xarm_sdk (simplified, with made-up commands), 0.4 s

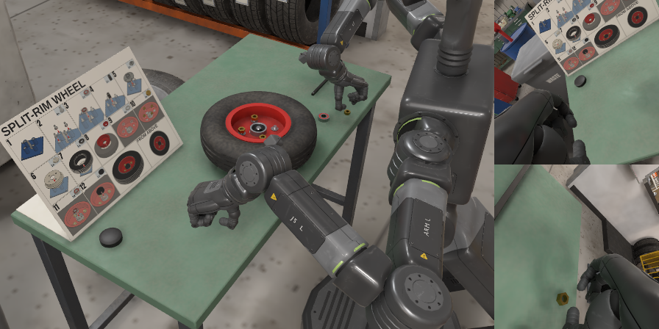R 260 -269 25, -20 12 -97, -50 -87 0, 14, tips 18 26 107, 17 67 108, 7 44 75, -10 40 66, -21 39 59. L 372 421 169, 1 0 -100, -100 0 -1, 9, tips 18 -30 106, 18 -65 108, 6 -43 74, -10 -40 66, -22 -39 59. Base. Camera 42 1039 940, 29 -69 -66, -92 -39 0
right.set_servo_cartesian([260.1, -268.8, 25.2, -179.8, 13.2, -29.8])
right.set_gripper_position(127)
right.move_thumb(17.6, 26.2, 106.7)
right.move_index(17.1, 67.2, 108.3)
right.move_middle(6.6, 44.0, 74.8)
right.move_ring(-9.9, 40.1, 65.8)
right.move_little(-21.5, 39.0, 59.3)
left.set_servo_cartesian([371.6, 420.9, 169.2, -179.7, 0.0, -90.0])
left.set_gripper_position(83)
left.move_thumb(17.6, -29.5, 106.2)
left.move_index(17.9, -64.6, 107.7)
left.move_middle(6.4, -43.3, 74.0)
left.move_ring(-9.9, -40.5, 66.1)
left.move_little(-21.5, -38.7, 59.3)
base.move(0.0, 0.0, 0.0)

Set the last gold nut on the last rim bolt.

right.set_servo_cartesian([260.2, -270.6, 14.7, -180.1, 13.8, -29.9])
right.set_gripper_position(129)
right.move_thumb(17.6, 26.0, 106.7)
right.move_index(16.9, 67.3, 108.3)
right.move_middle(6.0, 43.8, 74.6)
right.move_ring(-9.9, 40.6, 65.3)
right.move_little(-20.9, 39.1, 58.9)
left.set_servo_cartesian([371.7, 420.9, 169.3, -179.7, 0.0, -90.0])
left.set_gripper_position(85)
left.move_thumb(17.5, -29.9, 106.3)
left.move_index(17.9, -63.7, 107.7)
left.move_middle(6.4, -43.3, 74.2)
left.move_ring(-9.9, -40.3, 65.6)
left.move_little(-21.5, -39.0, 58.7)
base.move(0.0, 0.1, 0.0)
